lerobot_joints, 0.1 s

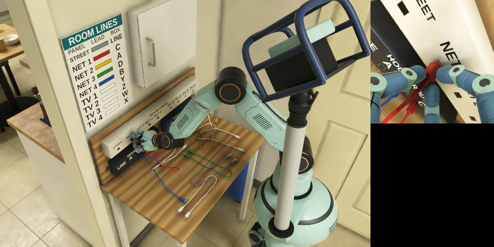R joints -26 34 110 43 -36 34, 628 209 211, 87 0 -50, 25 -87 43, 15, tips 0 -17 146, 12 7 146, -14 7 146. Torso joints 301. Base. Camera -186 913 1200, 46 -61 -64, -80 -60 -1
{"j1.pos": -26.1, "j2.pos": 34.0, "j3.pos": 110.0, "j4.pos": 43.2, "j5.pos": -36.1, "j6.pos": 34.0, "grip.pos": 10, "thumb_x.pos": 0.0, "thumb_y.pos": -17.1, "thumb_z.pos": 146.0, "index_x.pos": 11.7, "index_y.pos": 6.9, "index_z.pos": 145.6, "middle_x.pos": -13.6, "middle_y.pos": 7.5, "middle_z.pos": 146.0, "t1.pos": 300.9, "forward.pos": 0.0, "left.pos": 0.0, "turn_left.pos": 0.0}

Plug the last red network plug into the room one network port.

{"j1.pos": -26.1, "j2.pos": 34.1, "j3.pos": 110.2, "j4.pos": 42.8, "j5.pos": -36.3, "j6.pos": 34.4, "grip.pos": 18, "thumb_x.pos": 0.0, "thumb_y.pos": -21.4, "thumb_z.pos": 146.8, "index_x.pos": 17.0, "index_y.pos": 10.4, "index_z.pos": 146.3, "middle_x.pos": -17.7, "middle_y.pos": 10.2, "middle_z.pos": 146.5, "t1.pos": 300.9, "forward.pos": 0.1, "left.pos": 0.0, "turn_left.pos": 0.0}
